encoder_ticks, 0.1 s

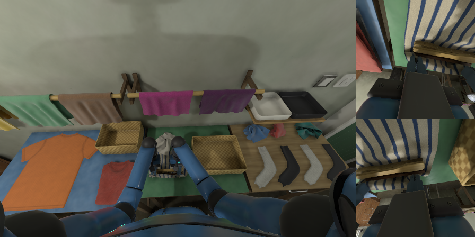R joints -28 10 81 10 -109 29, 369 -23 836, -35 0 -94, 0 -100 0, 2. L joints -13 4 88 5 -112 14, 373 129 835, -35 0 -94, 0 -100 0, 7. Torso joints 765. Base. Head -3 52. Camera 106 -4 1684, 62 -3 -78, -5 -100 0
1732,2158,2971,2162,807,2383,2,1898,2095,3049,2102,771,2207,7,765,0,0,2048,2014,2635

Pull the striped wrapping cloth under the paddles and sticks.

1750,2201,2895,2180,794,2366,2,1909,2140,2974,2112,751,2198,6,765,0,0,2048,2013,2635
